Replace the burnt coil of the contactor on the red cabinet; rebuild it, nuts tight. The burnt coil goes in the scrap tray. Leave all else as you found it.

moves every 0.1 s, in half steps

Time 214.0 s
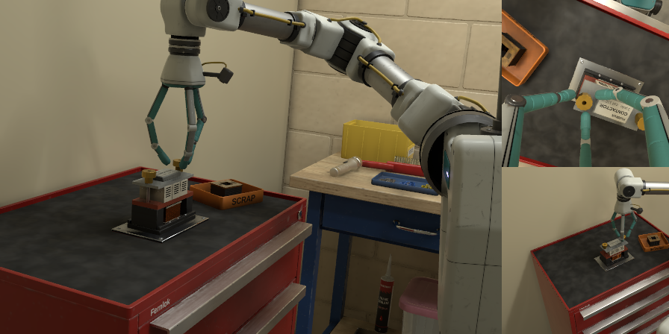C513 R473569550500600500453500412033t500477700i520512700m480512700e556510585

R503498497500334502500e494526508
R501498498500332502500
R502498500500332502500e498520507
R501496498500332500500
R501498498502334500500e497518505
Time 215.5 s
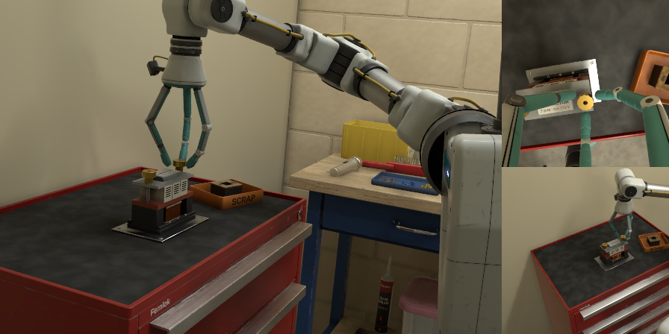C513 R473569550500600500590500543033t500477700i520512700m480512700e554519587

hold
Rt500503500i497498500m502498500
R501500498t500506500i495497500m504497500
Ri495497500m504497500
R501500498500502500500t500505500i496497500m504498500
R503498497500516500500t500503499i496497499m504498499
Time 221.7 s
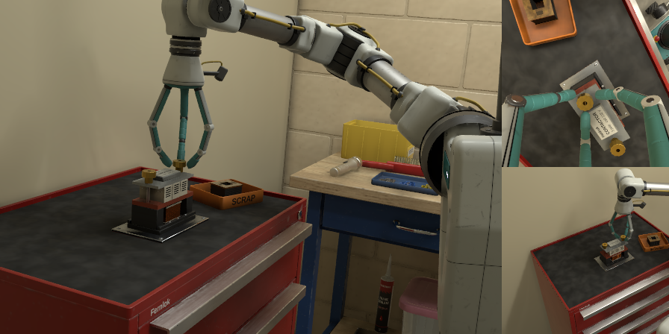C513 R473570550500600500504500400033t500477700i520512699m480512699e556513586

R501498496500330500500
R501496498500330502500
R503496497500330502500e498522507
R503496497500332502500
R503498495500332500500e499516504
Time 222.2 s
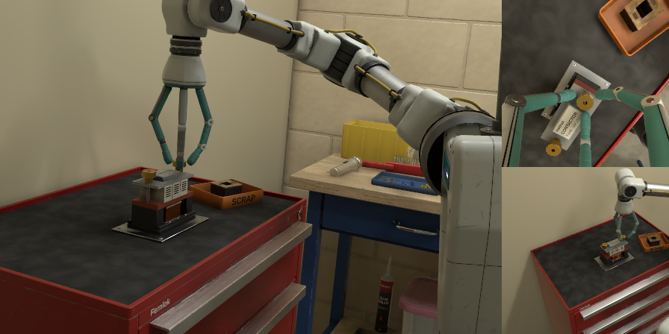C513 R473569550500600500595500470033t500477700i520512699m480512699e555517587

R501498498502340500500
R501498498502380500500
hold
hold
hold
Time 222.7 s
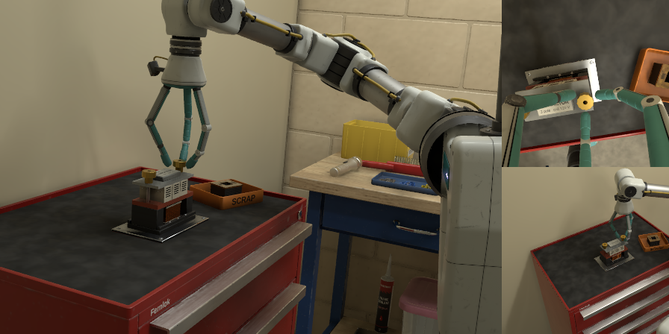C513 R473570550500600500591500542033t500477700i520512699m480512699e554519587

hold
hold
R501498498t500503500i498499500m502499500
Rt500506500i496497500m504498500
hold
R501498498500502500500t500505500i496497500m504498500
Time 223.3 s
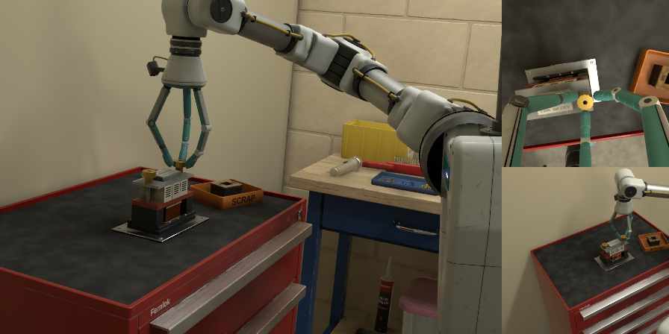C513 R473570550500600500590500543025t500482700i517510699m483510699e554519587

R501498498500514500500t500502499i499500500m500499500
R501498498500536500500t500507498i494496498m506496498
R501498498500576500500t500509496i490494496m509495496e506492501
R503498497500614500500t500507498i492496498m507496498
R503498497500644502500t500507498i490496497m507495498
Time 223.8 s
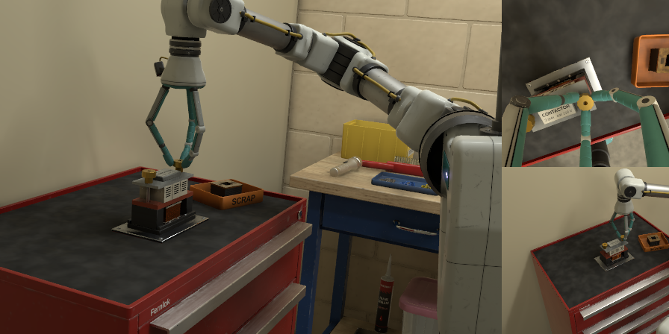C513 R473570550500600500599500513020t500484699i515508699m487508698e554518587

R503498497500658500500t500509497i488495496m509493496e508488500
R503498497500664500500t500510497m510493496
R501498496500664500500e510480498
R501498496500666500500
R503496495500666500500
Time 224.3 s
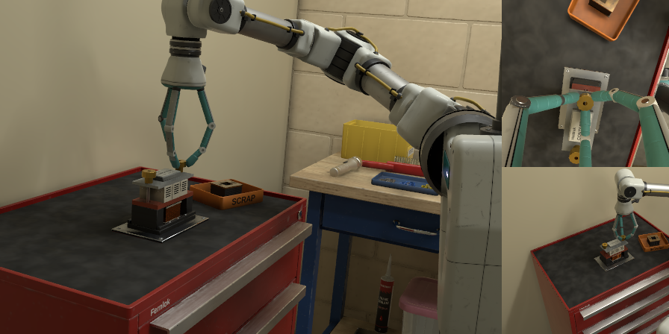C513 R473570550500600500569500427019t500484699i515508699m486508698e555515587

R503498497500666500500e505484497
R501496498500666500500
R501496498500666500500t500511496i486494495m512492495e507478494
R503496497500666500500t500509497i488495496m510493496
R503498497500666500500e507478494
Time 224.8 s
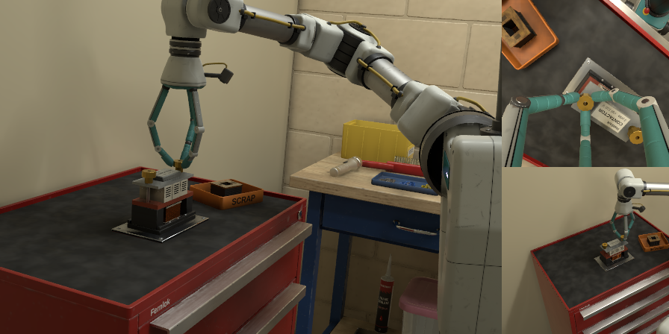C513 R473570550500600500457500410019t500485698i514508699m486508698e556511586

R501498496500666500500
R501498496500666500500e507478494
R501498496500666500500t500508498m511492496
R501498498500666500500
R501496498500666500500t500509497m512492495e509478494
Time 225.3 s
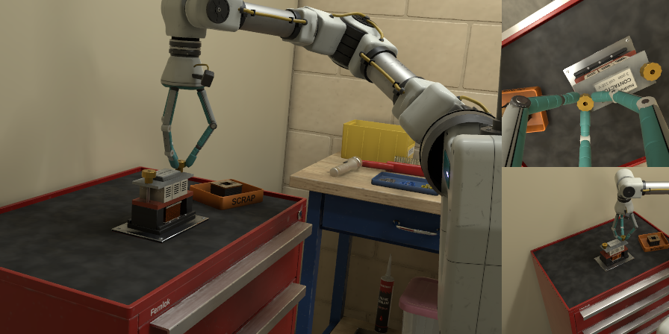C513 R473570550500600500400500497019t500484699i514508699m486508699e557507584

R501498498500666500500t500508498m511493496
R503498497500666500500e510474491
R503498497500666500500
R503498497500666500500e510476491
R503498497500666500500
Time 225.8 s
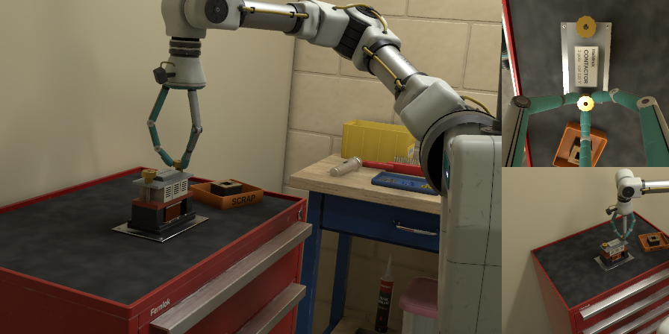C513 R473570550500600499443501582019t500485699i514508699m486508698e559502582

R503498497500666500500i488495496m511492496e509470487
R503498497500666500500t500509497i486495495m511491495
R503498497500658500500t500510497i484493495m513490495
R503498497500616500500t500512496i482492494m515489494
R503498497500568500500t500513496i482492493m516489493
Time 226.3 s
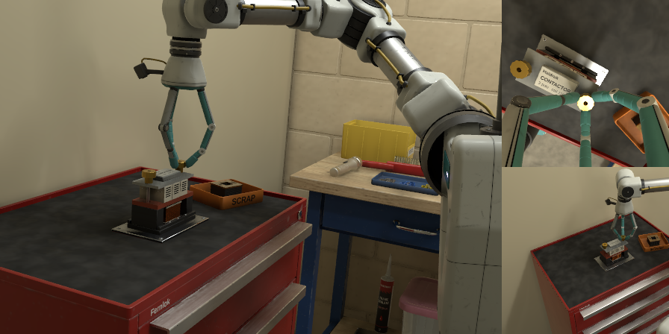C513 R473570550500600499545501589019t500485699i514508699m487508698e560496580

R503498497502530500500
hold
hold
hold
hold
R503496497500494500500t500510497i486494495m512492495e500500500
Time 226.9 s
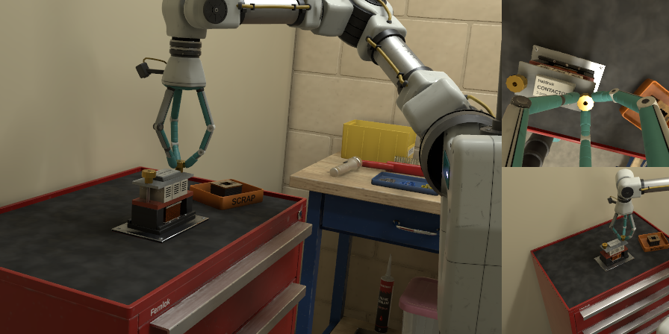C513 R473570550500600500563500578018t500485699i514508699m487508698e560495579

R503494497500484500500t500503499i495498499m504497499e498502500
R503494497500442500500t500499500i501500500m499500500
R503496497500396500500t500499500i501501500m499501500e495524512
R501496498500358500500t500499500i501501500m499501500
R501498498500340500500t500498500i502501500m498502500e492534516
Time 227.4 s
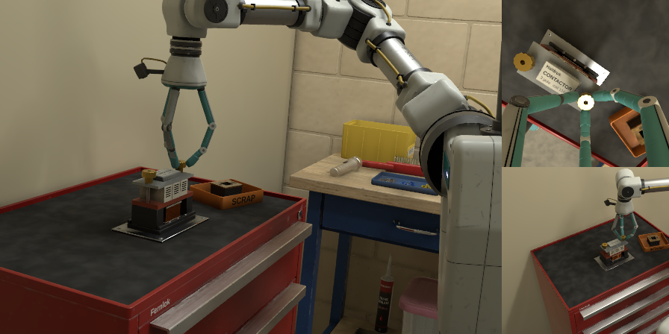C513 R473570550500600500535500594022t500482699i516509699m485508698e560497580

R501496498500334500500t500497500i503501500m497502500
R501498498500332500500e493530514
R501498498500332500500t500497500
R501498496500332500500i501501500m498501500
R501498496500332500500t500498500m498501501e493532512
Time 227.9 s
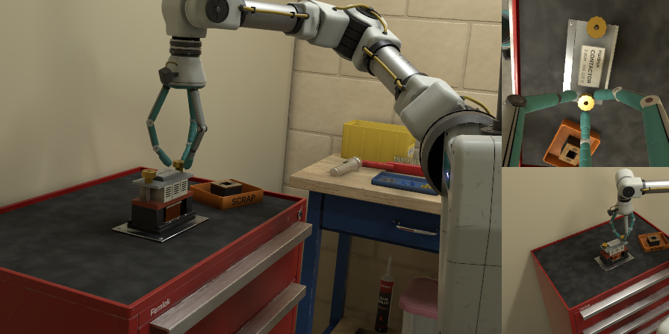C513 R473570550500600500425500566030t500478699i519511699m482510699e559503583

R501496498500332500500
R501496498500332500500e494526510
R501496498500332500500
R501498498500332500500e492526508
R501498498500332500500
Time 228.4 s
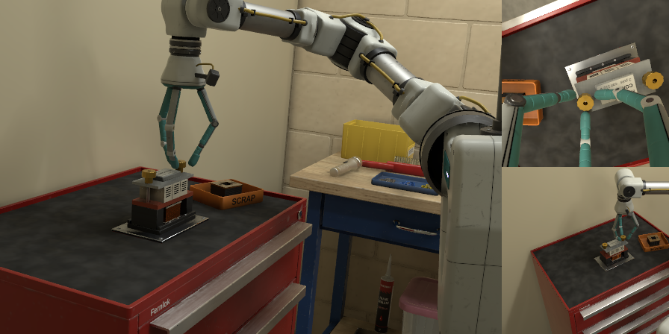C513 R473570550500600500407500463032t500477699i519511699m480511700e557508585

R501498496500330500500e494526508
R501498498500330500500
R503498497500330500500e496524507
R503498497500332500500
R503498497500332500500e499518506
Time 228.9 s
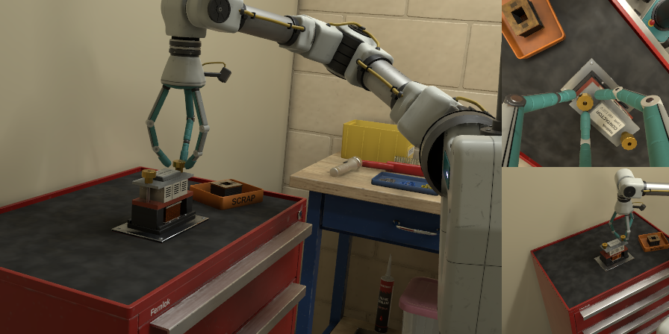C513 R473570550500600500493500400032t500477699i519511699m480511700e556513586

R501496496500332502500
R501496498500332502500
R501496498500332502500e498524507
R501498498500332500500
R501498498500330500500e495518503
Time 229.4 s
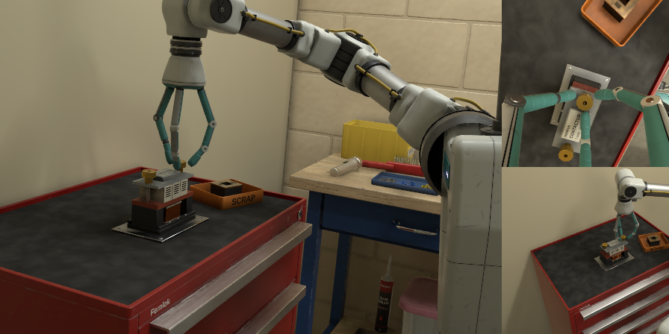C513 R473570550500600500586500449032t500477699i519511699m480511700e555517587

R501498496500330500500
R501498498500338502500e499516504
R501496498500380502500
hold
hold
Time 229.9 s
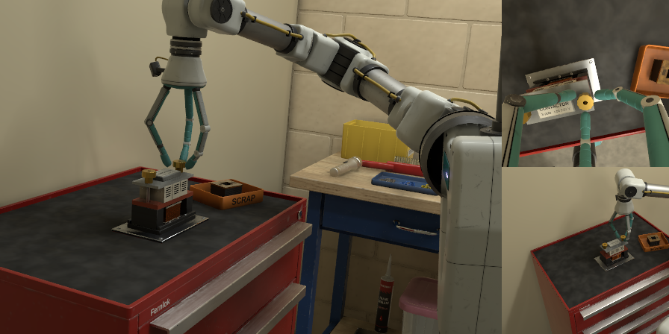C513 R473570550500600500593500536032t500477699i519511699m480511700e554519587

hold
hold
hold
R501500498t500502500i498499500m502499500
Rt500504500i497498500m504497500
Rt500504500i497498500m504497500
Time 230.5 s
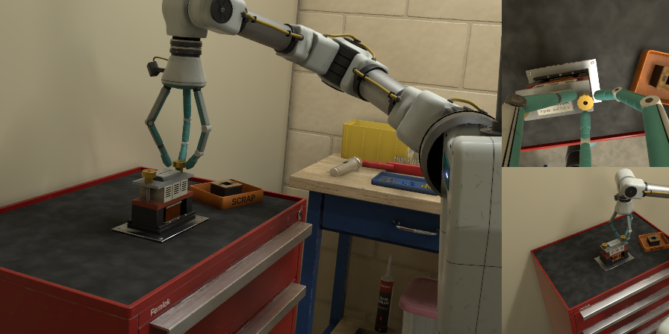C513 R473570550500600500590501543029t500479699i518510699m482510700e554519587

R503498495500502500500t500504500i497498500m504497500
R503498495500514500500t500504500i497498500m503498500
R503498495500536500500t500503499i496498499m505498498
R501498498500576500500t500507497i490495496m510495496
R501498498500616500500t500512496i484492494m515491494e504490499
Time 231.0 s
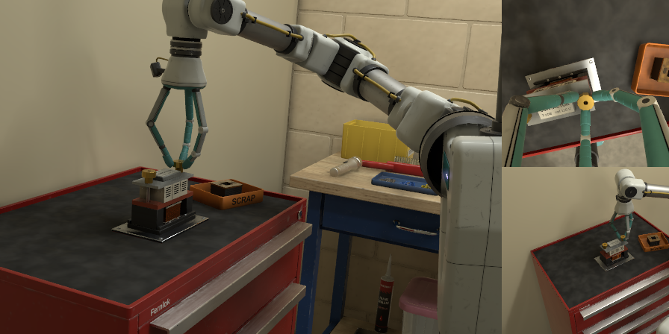C513 R473570550500600499594501534021t500483699i516508699m486508699e554519587

R501496498500644500500t500512496i483492494
R501496498502658500500t500512496m515491494e505480497
R503496497502662500500m515491494
R503496497500664500500t500512496i483492494
R503496497500666500500m516491494e508484498
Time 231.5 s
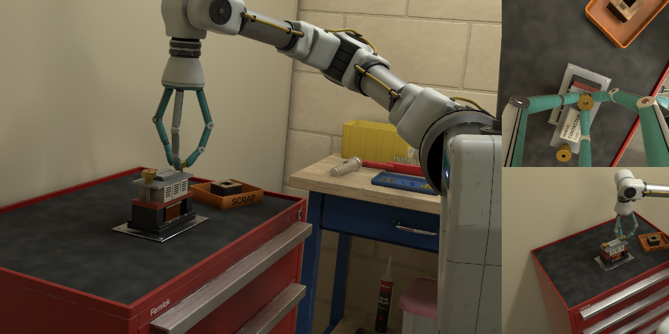C513 R473570550500600500576501435019t500484698i514508698m487507699e555516587

R503496497500666500500t500513496i483491494
R503496497500666500500m517491494e507476494
R503496497500666500500m518491493
R503496497500666500500
R503496497500666500500e507482496
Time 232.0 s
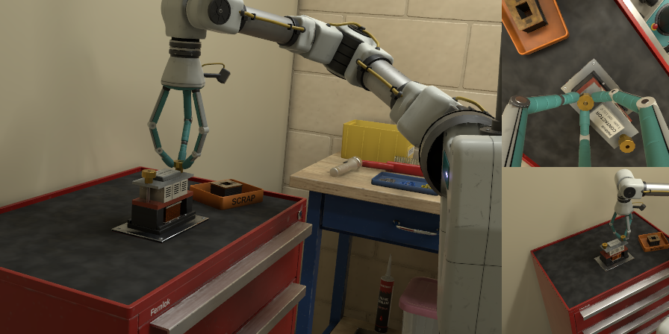C513 R473570550500600500477500403018t500484698i514508699m487507699e556512586

R503496495500666500500
R503496495500666500500e507478494
R503496495500666500500
R503496495500666500500e509478494
R503496495500666500500i483489493m518491493
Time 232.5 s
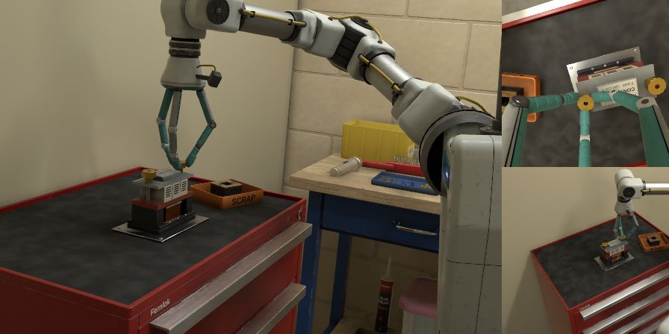C513 R473570550500600500403501476018t500484698i514508699m487507699e557508585

R503496495500666500500e511476493
R503496495500666500500
R501494496500666500500
R501496496500666500500e508476492
R501496496500666500500
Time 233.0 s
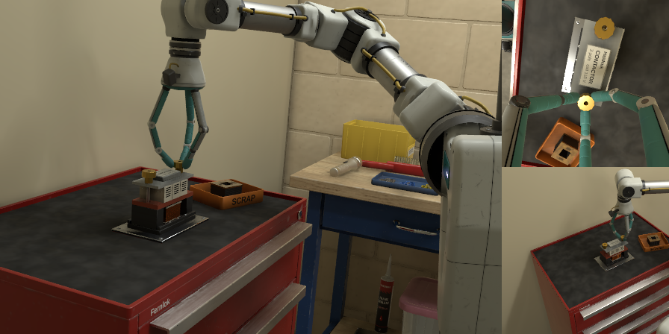C513 R473570550501600500426501567018t500484698i514508699m487508699e558503583

R501496496500666502500e510472489
R501494496500666502500
R501496496500666500500e509470486
R501494498500658500500
R501494498500616500500
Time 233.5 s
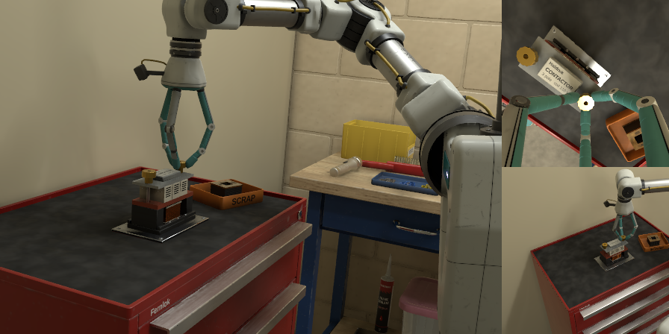C513 R473570550500600499536501593018t500484698i514508699m487508699e560497580

R501494498502570500500i482491492m517490493
hold
hold
hold
hold
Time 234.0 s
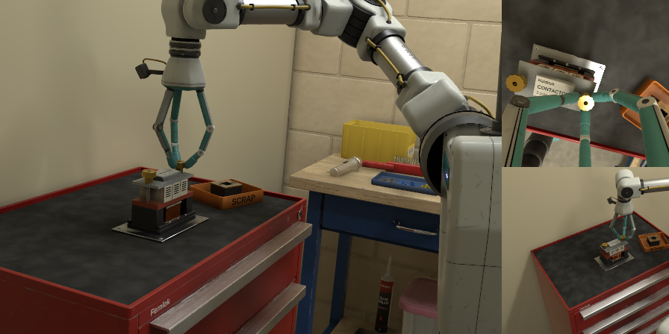C513 R473570550500600500562500578018t500484698i514508698m487507699e560495579

R501494498500496502500t500509497i486492495m513493495
R501494498500484502500t500503499i495497498m504498498
R501492498500444500500t500499500i501500500m500501500
R501494498500400500500t500499500i501500500m499501500e497522513
R501494498500364500500t500498500i502501500m499501500
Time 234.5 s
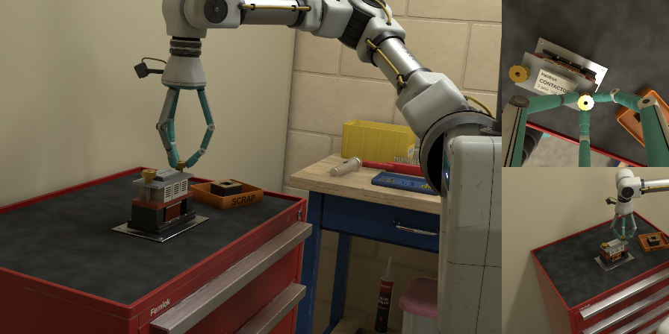C513 R473570550500600500544500590022t500483698i515509699m484507699e560497580

R503498497500348500500t500497500i502501500m499501500e496530515
R503498497500340500500t500497500i503501500m499502500
R501498498500338500500m498502500
R501498498500338500500t500498500m497502500e493532514
R501498498500338500500t500498501i501501500m498502500
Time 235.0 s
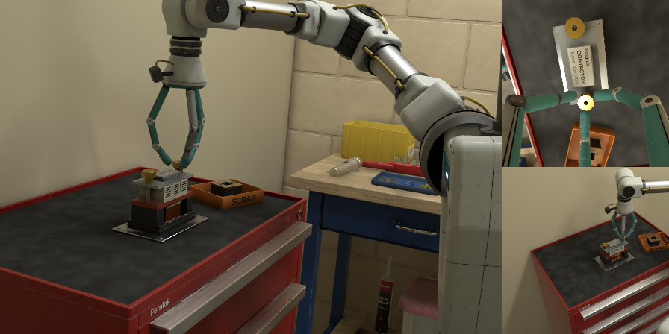C513 R473570550500600500445500584029t500479699i518511699m482510699e559503583

R501498498500338500500e494524510
R503498497500336500500i501501500m499501500
R501498498500336500500t500499500
R501498498500336500500e492526508
R501498496502338500500
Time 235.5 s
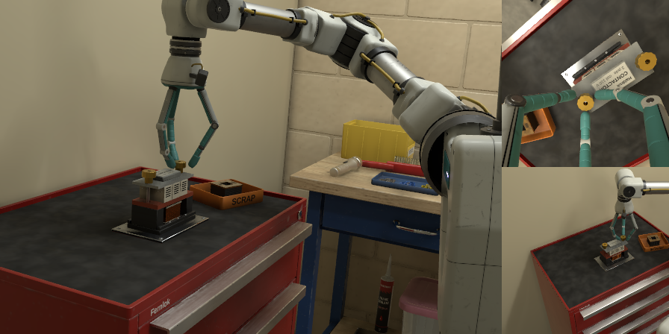C513 R473570550500600499400500502032t500477699i519512699m480511699e557508585

R501496496502338500500
R503496495500338500500e496522507
R501498498500338500500
R502498500500336500500
R501498498500344500500e498522507
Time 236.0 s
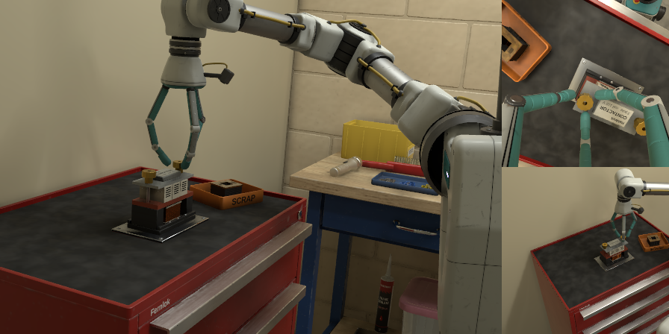C513 R473570550500600500460500408033t500477699i519512699m480511699e556512586

R501496498500384500500
hold
hold
hold
hold
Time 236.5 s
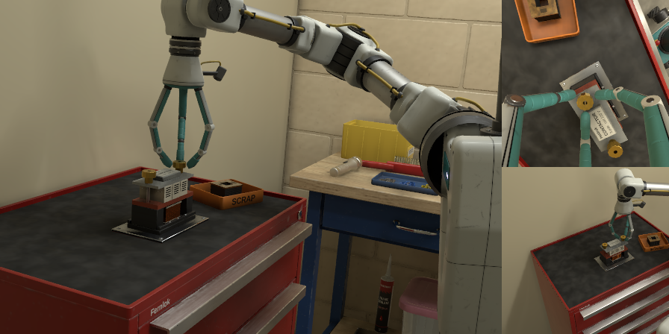C513 R473570550500600500509500400033t500477699i519512699m480511699e556513586

hold
R503500495t500502500i499499500m502499500
Rt500505500i497498500m504498500
hold
R501498498t500505500i497498500m504498500
R501498498500514500500t500500501i497498500m503498500
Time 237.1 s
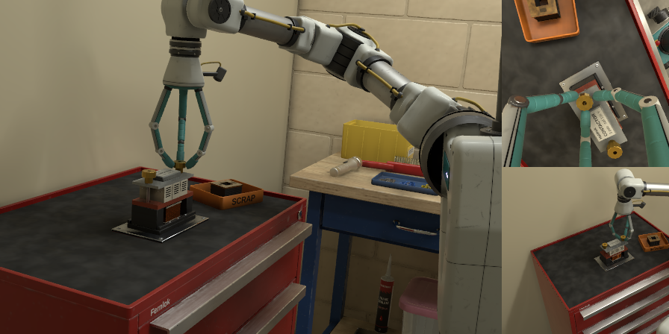C513 R473570550500600500509500400025t500481700i516510699m484509699e556513586

R501498498500534500500t500499500
R501498498500572500500t500504498i497498499m504497498
R501498498500604500500t500510497i492495497m510494496e508490500
R501498498500628500500
R501496498502640500500t500509497i489495496m510492496
